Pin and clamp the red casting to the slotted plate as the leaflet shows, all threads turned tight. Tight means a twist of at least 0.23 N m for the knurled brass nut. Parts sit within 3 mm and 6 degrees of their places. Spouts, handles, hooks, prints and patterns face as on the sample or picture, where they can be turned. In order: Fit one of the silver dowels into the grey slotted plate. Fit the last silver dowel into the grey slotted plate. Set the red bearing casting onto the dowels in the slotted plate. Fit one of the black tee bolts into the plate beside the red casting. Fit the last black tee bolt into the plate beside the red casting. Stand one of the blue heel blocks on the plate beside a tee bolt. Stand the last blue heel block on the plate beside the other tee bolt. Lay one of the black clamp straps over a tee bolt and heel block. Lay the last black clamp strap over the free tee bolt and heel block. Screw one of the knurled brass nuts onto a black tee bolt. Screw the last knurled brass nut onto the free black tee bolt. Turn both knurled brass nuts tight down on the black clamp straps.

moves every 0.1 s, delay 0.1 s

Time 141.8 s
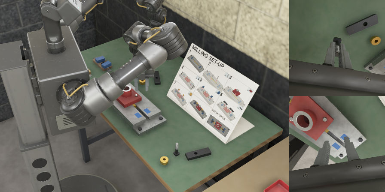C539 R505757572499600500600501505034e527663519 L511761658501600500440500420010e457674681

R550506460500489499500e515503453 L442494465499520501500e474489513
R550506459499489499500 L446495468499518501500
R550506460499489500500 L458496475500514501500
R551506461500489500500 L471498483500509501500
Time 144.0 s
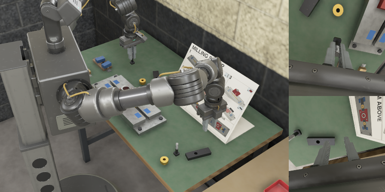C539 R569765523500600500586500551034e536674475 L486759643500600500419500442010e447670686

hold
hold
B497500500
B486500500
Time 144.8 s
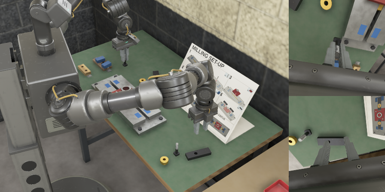C539 R553765517500600500586500551034e521674469 L471759637500600500418500442010e432670680

B448500500
B458500500
B471500500
B487500500
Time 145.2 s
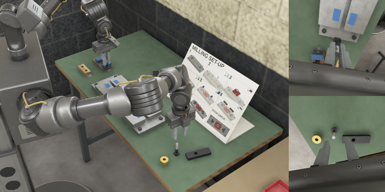C539 R536765511501600500586499551034e506674464 L453759630501600500418500442010e417670674

hold
hold
hold
hold
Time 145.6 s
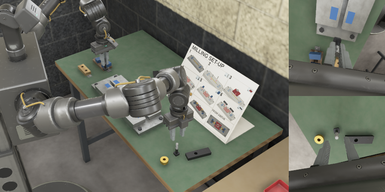C539 R536766511500600500586500551034e503674462 L453759630500600499418500442010e413670673

L497499499500500500500
hold
hold
R501501500
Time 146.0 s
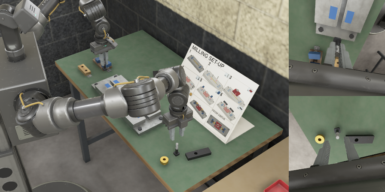C539 R535765511500600500586500551034e503674462 L452759630500600499418500442010e414670673

hold
hold
R500505499 L499506499
R501512498 L500514499
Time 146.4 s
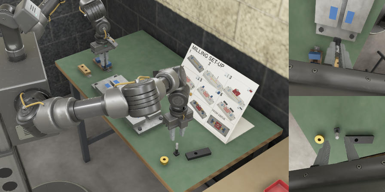C539 R535766510500600500586500551034e503674462 L452760630500600499418500442010e414670673

R502522497500501500500 L501523499
R502530497 L501528499
R500531498e508528498 L500530499500499500500
R500527500 L500527499
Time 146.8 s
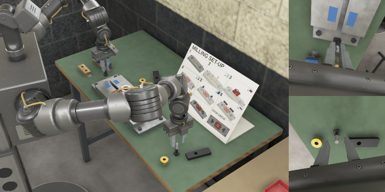C539 R536777509500600500586500551034e505682462 L453771629500600499419499442010e418678674

R500518500 L501520498
R500509500 L502514496
R499503500 L504507493
L508502488
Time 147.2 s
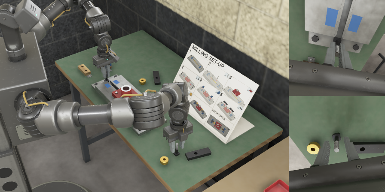C539 R536782509500600500586500551034e506686462 L454778628500600500419500441010e422683673

L513500480e519497484
L518500473e526496476
L522500469e528497474
L522500468e527499473
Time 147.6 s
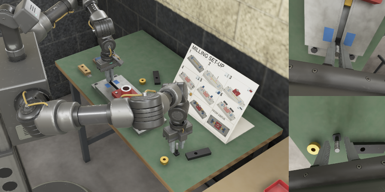C539 R536782509500600500586500551034e506686462 L459778620500600500419500441010e429682667

L520500470
L517500474
L512500482
L506500490
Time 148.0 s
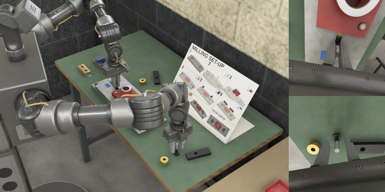C539 R536782509500600500586500551034e506686462 L468778607500600500419500441010e440682655

hold
hold
hold
L500500500
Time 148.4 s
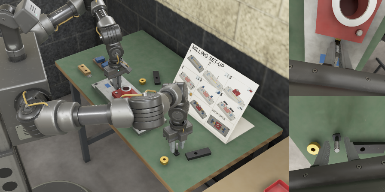C539 R536782509500600500586500551034e506686462 L469778606500600499419500441010e441682654

hold
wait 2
R500500499
hold
hold
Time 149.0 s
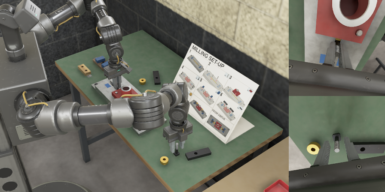C539 R536782509500600500586500551034e506686462 L469778606500600499419500441010e441682654

hold
R500500500500500500466 L500500500500500500517
hold
hold
hold
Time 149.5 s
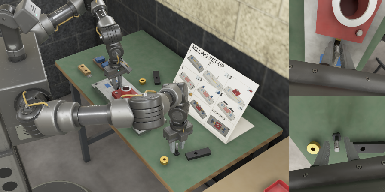C539 R536782509500600500586500551025e506686462 L469778606500600499419500441027e441682654

hold
hold
R500497500 L500497500
R500493500 L500493500
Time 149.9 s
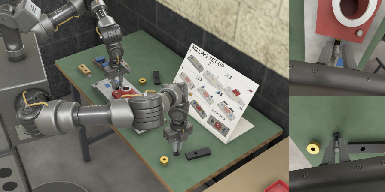C539 R536782509500600500586500551010e506686462 L469778606500600499419500441027e441682654

R499484501 L500484501
R499474501 L499474502
R496466506 L496468508
R490464514500499500500 L492470518500501500500
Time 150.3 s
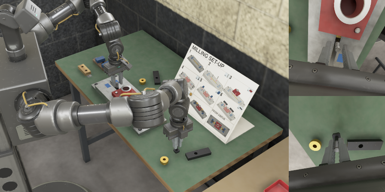C539 R536774510500600500586499550010e505681461 L469770607500600499419500441027e437675656

R482469527499498500500e496478516 L487480533500501500540e471485523
R475477540499497501500e498482526 L482493547500502500540e464494533
R470484549500497501500e499487534 L478503557500502500540e459504539
R467489553500498500500 L476509562500502500540e455511540
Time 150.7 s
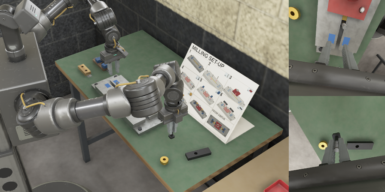C539 R527763522500600500585500553010e503673471 L462763622500600500418500443034e423673668

R467492553500498500500 L476510563500501500526e452513538
R467495551500497500500 L475511562501501500500e451515534
R472501544500497501500 L475511562501501500500e452517529
R478508534 L475511563501502500500e451516525
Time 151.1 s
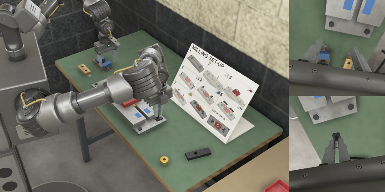C539 R513760543500600499583500556010e502672488 L452767648500600499417500445067e402679682

R487512521501499500500 L477510560e455514520
R493513510501499500500 L479509553501501500500e461513515
R498510502 L484506541501501500500
R500508499 L489504528
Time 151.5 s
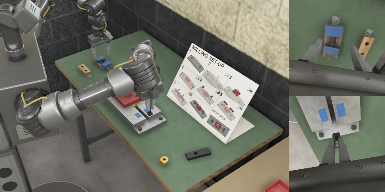C539 R508764551500600500582500558010e502674493 L443771669500600499416500446067e388683688

R501505499 L495502515
hold
hold
hold
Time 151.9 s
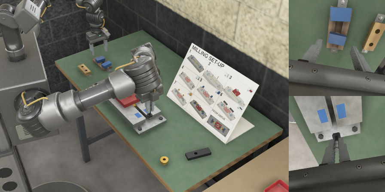C539 R508766551500600500582500558010e503676494 L440772677500600500415500447067e383686689

hold
R500506499 L500504499
R500514499500499500500 L500510499
R501521499 L500518499
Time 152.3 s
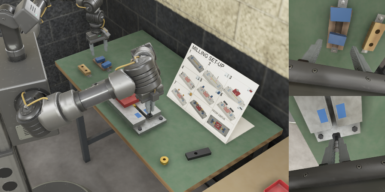C539 R508768551500600500582500558010e503678494 L440773677500600500415500447067e383686689

R501523499 L500523500
R499520500 L500523500
R497514503 L500519500
R495506507 L499513500
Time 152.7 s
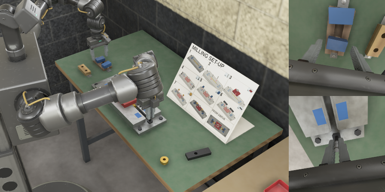C539 R509776551499600500581501558010e505682494 L440781677500600500415500447067e385690690

R491502512 L499507500
R486501520 L500503500
R482501526
R479500530
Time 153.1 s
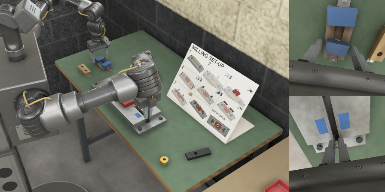C539 R505778555500600500581500558010e504684499 L440785677500600500415500447067e386692690

R478500532e490500532
R480500530e489499531
R482500526
R488500517
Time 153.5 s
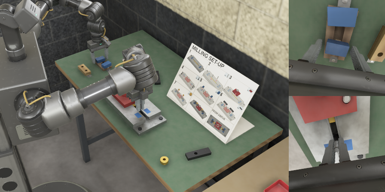C539 R495778569500600500581500558010e499684514 L440785677500600500415500447067e386692690

R493500509
hold
R499500501
R500500500
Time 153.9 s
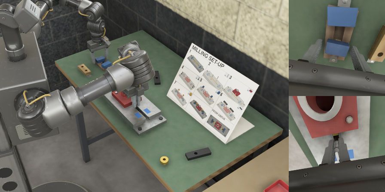C539 R493778573500600500581500558010e498685516 L440785677500600500415500447067e386692690

hold
hold
R500500500500500500517 L500500499500500501460
L500499499500500501460
L500499500500501500460
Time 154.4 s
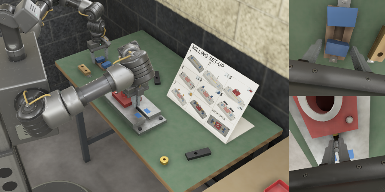C539 R493778573500600500581500558011e498685517 L440785677500600500415500447060e386692690

L500500500500500500460
L500500500500500500490
L500500500500500500490
R500498499 L500498500500500499490
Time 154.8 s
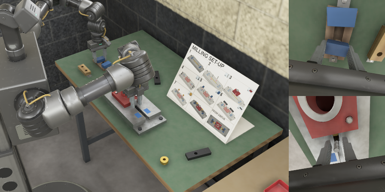C539 R493778573500600500581500558027e498685517 L440785677499600500415500447047e386692690

R500493499 L500493500
R500484500500499500500 L500484500500500500500
R500474499500498500500 L500473499e496485498
R505468494500495500500 L502466492e499481496
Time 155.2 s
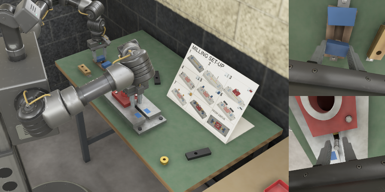C539 R493773573500600500581500559027e497681516 L440781677500600500415500447047e385689690

R512469486500490500500 L505464483e504481495
R522477476500485500527 L510470470500499500500e514481492
R533489465500480500500 L515479456e525481489
R541499458500478500500 L519487446500499501500e536482485
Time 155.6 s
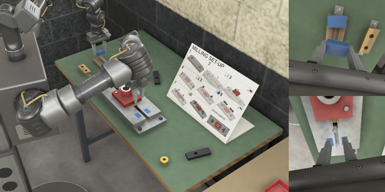C539 R499762566500600500570500572029e498673506 L443768668500600500416500446047e390681687

R545504454500478500500 L521491440500498501500e543486482
R546506452500477500500 L521494438e547486477
R545506453500477500500 L520495438499499500500e548489473
R546506453500477500500 L519496439499499500500e547490470
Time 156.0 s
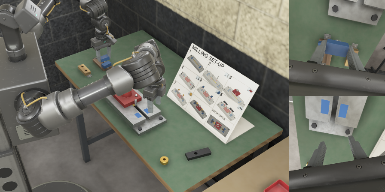C539 R518764548499600500543500590054e502672490 L452765644499600501417500444047e410675678

R545506453500478499500 L518498442499498500500e545492467
R547506452500477499500e505508473 L517503450e540496469
R546506452500477499500e507516476 L513510462
R545508454500477500500e506517481 L508513476
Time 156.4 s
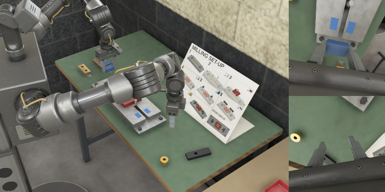C539 R535766531500600500516500599054e504674482 L459765624499600500418499443047e423673668

R542510457500477500500e505517488 L503513489500499500500
R536512463500478499500e506520493 L501510498
R527517471500481499500e506522497 L499508500
R517518482500486499500e505518500 L500504500
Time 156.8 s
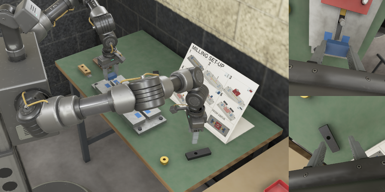C539 R555771512499600501481499598054e507684476 L461771617499600500418499442047e430677663

R509516491500491499500
R503510498500495499500
hold
R499500501
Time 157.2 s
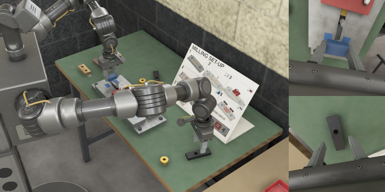C539 R558777508500600501469499595054e508687476 L461772617499600500418499442047e431677663

hold
hold
L500503500
L500506500
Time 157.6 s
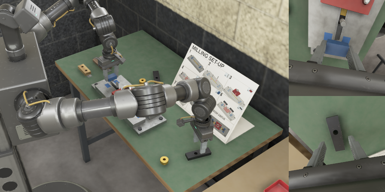C539 R558777508500600501469500595054e508687476 L461772617499600500418499442047e431677663

L500510499
L500512499500499499500
L500512500
L500510500
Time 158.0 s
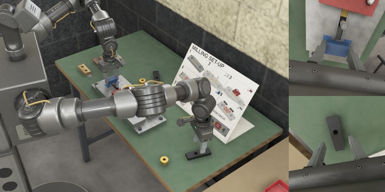C539 R558777508500600501469500595054e508687476 L461777617500600500419500442047e432681664

L500507500
L500505500
hold
L500501500500500500500
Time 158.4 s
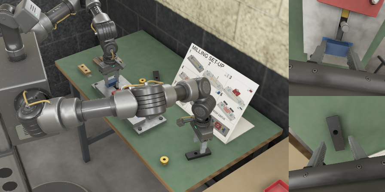C539 R558777508500600501469500595054e508687476 L461779617500600500419500442047e433683664

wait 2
L500502500500500500515
R500500500
hold
L500501500
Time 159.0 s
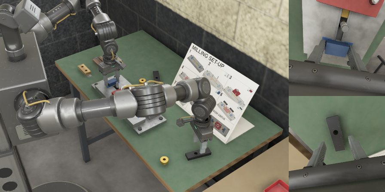C539 R558777508500600501469500595054e508687476 L461780617499600500419499442062e433683664

hold
hold
L500497500
L500493500
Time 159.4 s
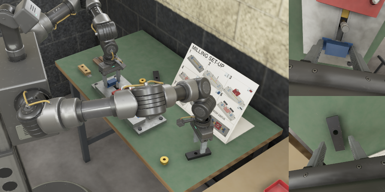C539 R558777508500600501469500595054e508687476 L461779617500600500419500442062e433683664

L499487502
L498481505
L496479514500499500500
L494482526499498500500
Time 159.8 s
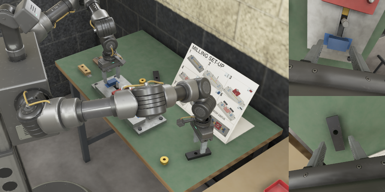C539 R558777508500600501469500595054e508687476 L461773618500600500419500442062e431680664

L491490540500497500506e467494525
L488498552500496500500e461500529
L487503559500496500500e458506530
L486505561500496500500e457509528
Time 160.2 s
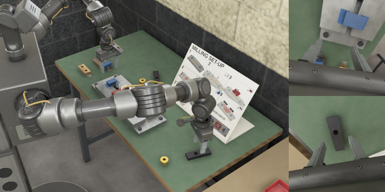C539 R558777508500600501469500595054e508687476 L456770639500600499422499437068e413678677

L486506558500496500500
L488505552501496500500
L491504540501497500500
L494503527501498500500
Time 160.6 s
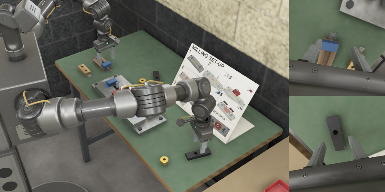C539 R558777508500600500469500595054e508687476 L450772661500600499425499433068e398683685

L497501514
L499500506
hold
hold
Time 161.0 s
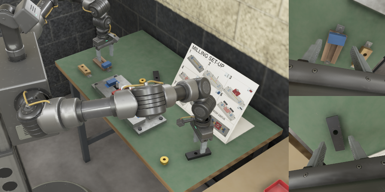C539 R558777508500600501469500595054e508687476 L449773664500600500426500433068e396683686

L500504499
L500509500
L500517500
L500523500500499500500
L500523500
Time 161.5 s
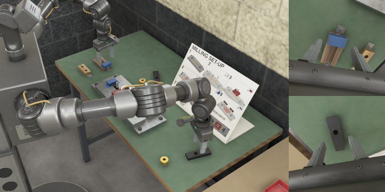C539 R558777508500600501469500595054e508687476 L449777664500600500426500433068e397686686

L500519500e503507501
L500512500
L500506500500500499460
L500502499500500499460
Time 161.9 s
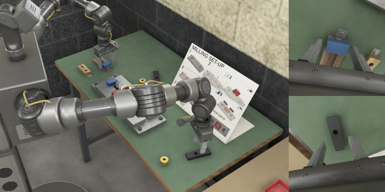C539 R558777508500600501469500595054e508687476 L450785665500600500426500432068e399689686

L499501500500500500460
L500500500500500500460
L500500500500500500490
L500500500500500500490
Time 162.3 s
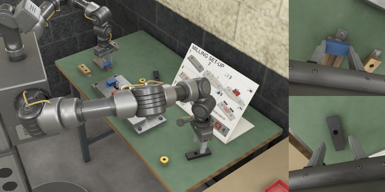C539 R558777508500600501469500595054e508687476 L450785664500600500426500432047e399690686

L500499500500500500490
L500495500
L500489500
L500478499
L501468496
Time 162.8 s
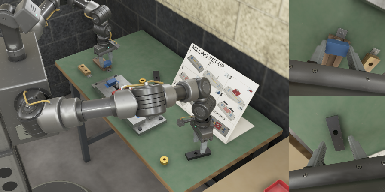C539 R558777508500600500469500595054e508687476 L450783665500600500427500432047e398689686

L505464487500501500500
L511465477e514477488
L519473462501502501500e528477482
L524482450e539482477
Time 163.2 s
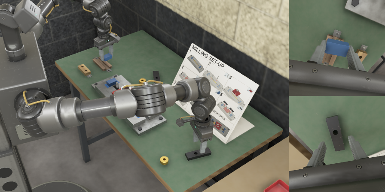C539 R558777508500600500469500595054e508687476 L453769658501600500426500433047e399681684

L527488442500502500500e545486471
L528491439e547487466
L528492439499502500500e546489463
L529492439e545491459
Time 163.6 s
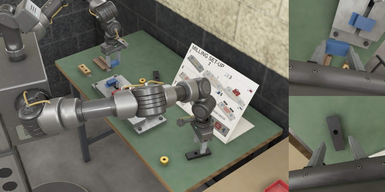C539 R558777508500600500469500595054e508687476 L464764635500600501424500435047e418675673

L528492439500502500500
L528492439
L528491439500502499500
L528491440499502499500e532495448
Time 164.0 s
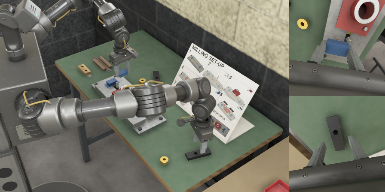C539 R558777508500600500469500595054e508687476 L477761609500600501423500437047e436672654

L528492439499502500500e529494444
L528492440500502500500
L529492439500502499500
L528494441500502499500
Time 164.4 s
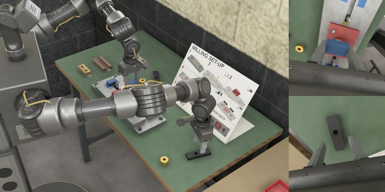C539 R558777508500600500469500595054e508687476 L491758581500600500421500439047e452670625

L523502450
L518512460500501499500
L512523474500502499500
L507528487
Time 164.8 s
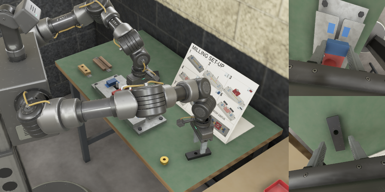C539 R558777508500600501469499595054e508687476 L499762563500600501419501441047e458675606

L503525496e505515495
L501518500499500500500e503509499
L499510501
L499506501
